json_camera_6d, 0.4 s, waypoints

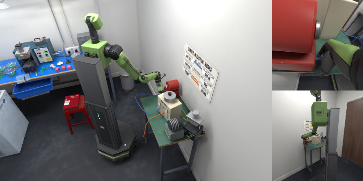R 302 25 1923, 41 61 68, -5 76 -65, 0, tips 11 36 106, 18 57 109, 6 44 64, -10 42 57. Base. Camera 2131, -7 -76 -65
{"arm": {"position": [0.302, 0.025, 1.923], "rotation": [0.913, -0.228, -0.339, -0.050, 0.760, -0.648], "gripper": 0.000, "thumb": [0.011, 0.036, 0.106], "index": [0.018, 0.057, 0.109], "middle": [0.006, 0.044, 0.064], "ring": [-0.010, 0.042, 0.057]}, "base": [0.000, 0.000, 0.000]}

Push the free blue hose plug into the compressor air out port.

{"arm": {"position": [0.305, 0.023, 1.923], "rotation": [0.912, -0.229, -0.340, -0.050, 0.762, -0.646], "gripper": 0.016, "thumb": [0.018, 0.026, 0.107], "index": [0.017, 0.068, 0.107], "middle": [0.006, 0.043, 0.074], "ring": [-0.010, 0.040, 0.067]}, "base": [0.000, 0.000, 0.000]}
